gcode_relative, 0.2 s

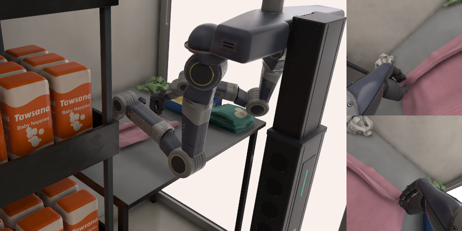R 536 -49 822, 13 1 -99, 99 3 13, 0, tips 17 44 123, 22 57 126, 4 54 125, -13 50 121, -28 52 109. L 528 224 822, 13 0 -99, -99 3 -13, 0, tips 16 -44 121, 20 -58 124, 4 -58 124, -12 -55 122, -27 -57 109. Base. Camera -556 1014 1560, 61 -66 -44, -71 -70 6

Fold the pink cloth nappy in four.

T1 G91 G1 X-1.0 Y0.3 Z-1.6 A-0.1 B2.0 C0.1 S0.0
T1 M100 (thumb) -1.4 -6.9 2.8
T1 M100 (index) -0.3 3.1 1.3
T1 M100 (middle) -0.2 2.8 1.4
T1 M100 (ring) 0.0 1.6 0.5
T1 M100 (little) -0.1 1.6 0.0
T2 G91 G1 X-0.1 Y0.1 Z-1.8 A0.0 B2.0 C0.0 S0.0
